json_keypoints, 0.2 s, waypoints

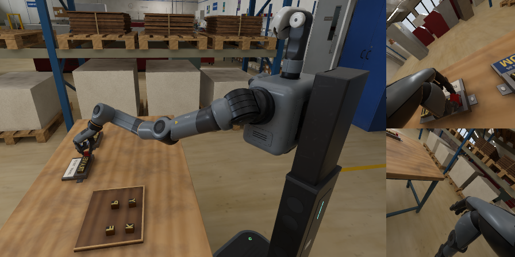R 432 -259 975, 0 0 -100, 100 0 0, 96, tips 17 -13 122, 29 106 123, 6 107 125, -18 107 121. L 682 562 873, 1 -1 -100, -27 -96 1, 6, tips 17 -31 123, 25 -61 125, 6 -45 63, -14 -43 56. Base. Camera -327 781 1445, 68 -60 -43, -65 -76 2
{"right": {"points": [431.8, -258.8, 1094.6, 373.7, -258.8, 974.6, 489.7, -258.8, 974.6], "thumb": [16.8, -12.7, 121.9], "index": [29.1, 106.0, 123.5], "middle": [5.6, 107.0, 124.6], "ring": [-18.0, 106.8, 121.1]}, "left": {"points": [681.6, 563.4, 993.0, 679.0, 549.5, 873.2, 685.8, 574.4, 872.9], "thumb": [17.3, -30.5, 123.1], "index": [24.7, -60.6, 124.6], "middle": [5.6, -45.1, 63.3], "ring": [-13.5, -42.6, 56.3]}, "base": [0.0, 0.0, 0.000]}

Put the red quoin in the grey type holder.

{"right": {"points": [431.9, -258.9, 1094.4, 373.8, -258.9, 974.4, 489.8, -259.0, 974.3]}, "left": {"points": [681.0, 562.8, 987.5, 679.0, 551.8, 867.6, 684.3, 571.1, 867.4], "thumb": [20.6, -44.4, 118.8], "index": [23.7, -46.8, 119.5], "ring": [-13.4, -42.1, 56.6]}}
